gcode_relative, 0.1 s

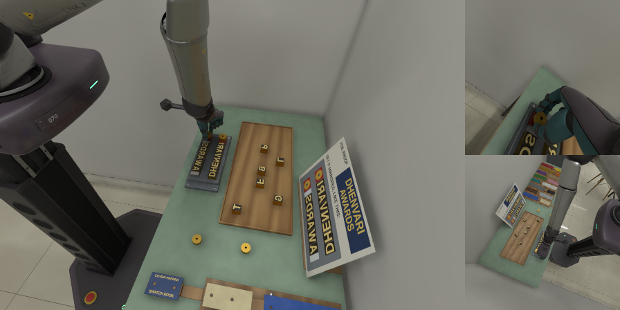R 330 293 50, 0 0 -100, -7 100 0, 18, tips 16 30 124, 24 62 126, 6 64 126, -10 40 64, -21 39 57. Base. Camera 546 -294 610, -14 67 -73, 98 22 1

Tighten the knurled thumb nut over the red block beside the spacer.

G91 G1 X0.0 Y0.0 Z0.0 A0.0 B0.1 C-7.5 S2.7
M100 (thumb) 0.1 1.6 0.8
M100 (index) 0.1 -2.2 0.2
M100 (middle) -0.1 -2.0 0.0
M100 (ring) 0.0 -0.1 -1.3
M100 (little) 0.6 1.1 -1.3
